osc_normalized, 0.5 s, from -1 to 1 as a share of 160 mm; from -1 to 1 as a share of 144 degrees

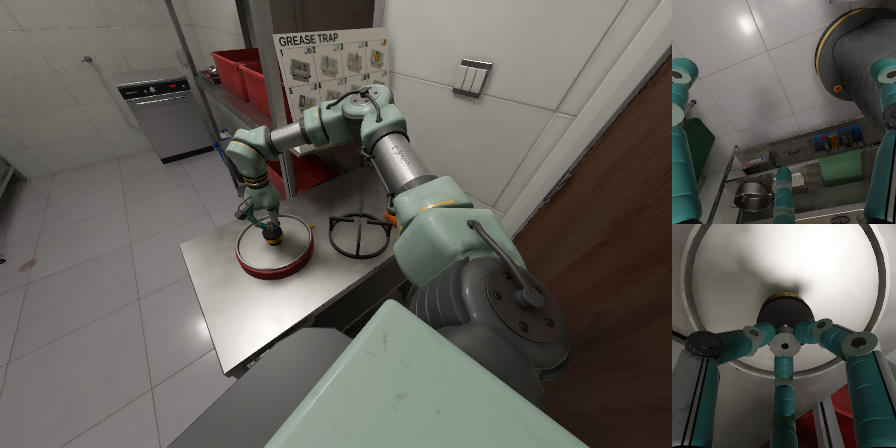R 555 -272 120, 0 0 -100, 100 -10 0, 21, tips 0 -17 146, 15 9 145, -17 10 146. L 404 331 271, 0 0 -100, 0 -100 0, 142, tips 0 82 147, 71 -41 147, -71 -41 147. Base. Head -47 45. Camera 82 -59 599, 49 -52 -70, -73 -69 0

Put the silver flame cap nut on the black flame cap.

[-0.001, 0.000, -0.051, 0.000, 0.000, 0.000, 0.92, 0.000, 0.000, 0.000, 0.000, 0.000, 0.000, 0.000, 0.000, 0.000, 0.000, 0.000, 0.000, 0.000, 0.000, 0.000, -1.00, 0.000, 0.000, 0.000, 0.000, 0.000, 0.000, 0.000, 0.000, 0.000, 0.000, 0.000, 0.000, 0.000, 0.000]
